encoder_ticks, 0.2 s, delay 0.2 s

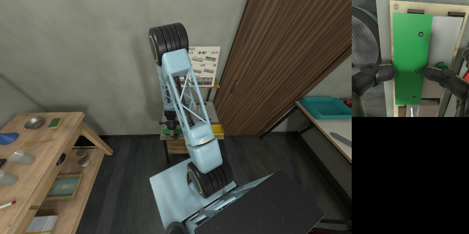R joints -1 42 -5 132 28 5 -7, 524 -40 44, 3 -2 -100, 91 -40 4, 42, tips 0 -35 158, 30 95 176, 0 30 160, -30 99 175. Torso joints 609. Camera 8 171 935, 57 -27 -78, -43 -90 0
2040,2523,1987,3552,2367,2103,1966,42,0,-35,158,30,95,176,0,30,160,-30,99,175,609

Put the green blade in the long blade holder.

2043,2529,1991,3550,2368,2098,1965,44,0,-36,159,30,95,176,0,31,160,-30,99,175,609
